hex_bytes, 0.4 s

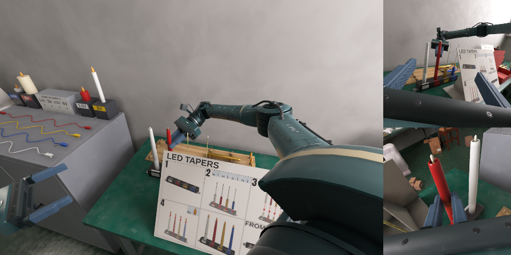R -85 413 487, -70 43 -57, -63 0 78, 17. L -336 354 260, 80 -7 59, 59 5 -80, 110. Base. Head -39 34. Camera 614, 0 56 83, 100 0 0

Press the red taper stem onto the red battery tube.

7CB7FF81A800800800B1C800800800800800800000800800800800800
